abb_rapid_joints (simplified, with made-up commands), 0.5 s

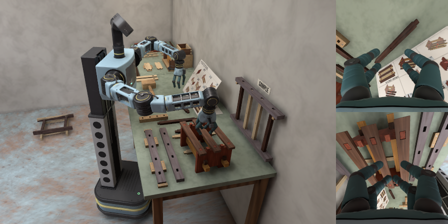R joints 89 42 -77 53 -85 100 -4, 583 -322 235, -6 21 -98, -96 -29 0, 35, tips 18 -25 131, 19 25 131, -19 8 131, -19 -8 131. L joints 96 84 -99 126 -91 86 114, 374 317 165, 1 -2 -100, 31 95 -2, 50, tips 19 33 131, 19 -33 131, -19 -33 131, -19 33 131. Torso joints 715. Base. Camera 569 -1410 1010, -13 84 -53, 99 16 0
T_ROB_R: MoveAbsJ [89.0,41.7,-76.8,53.1,-85.3,100.5,-3.8], v10, fine, tool0;
T_ROB_R: g_MoveTo 34.6;
T_ROB_R: Set_thumb [18.4,-25.4,131.2];
T_ROB_R: Set_index [18.6,25.3,131.1];
T_ROB_R: Set_middle [-18.6,8.1,131.2];
T_ROB_R: Set_ring [-18.6,-8.2,131.3];
T_ROB_L: MoveAbsJ [95.5,84.0,-98.9,126.5,-90.9,85.6,114.3], v10, fine, tool0;
T_ROB_L: g_MoveTo 50.2;
T_ROB_L: Set_thumb [18.6,33.5,130.9];
T_ROB_L: Set_index [18.6,-32.9,131.1];
T_ROB_L: Set_middle [-18.6,-33.4,131.2];
T_ROB_L: Set_ring [-18.6,33.1,131.3];
Set_torso [714.7];
Set_base [0.0,0.0,0.0];

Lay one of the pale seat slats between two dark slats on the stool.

T_ROB_R: MoveAbsJ [89.0,41.5,-76.8,52.9,-85.4,100.4,-3.9], v10, fine, tool0;
T_ROB_R: g_MoveTo 34.3;
T_ROB_R: Set_index [18.6,25.7,131.0];
T_ROB_R: Set_middle [-18.6,8.7,131.0];
T_ROB_R: Set_ring [-18.6,-7.7,131.9];
T_ROB_L: MoveAbsJ [97.6,119.1,-101.4,131.5,-95.3,88.8,96.9], v300, fine, tool0;
T_ROB_L: g_MoveTo 50.8;
T_ROB_L: Set_thumb [18.6,33.8,131.1];
T_ROB_L: Set_index [18.6,-33.5,131.4];
T_ROB_L: Set_middle [-18.6,-34.0,131.5];
T_ROB_L: Set_ring [-18.6,33.8,131.5];
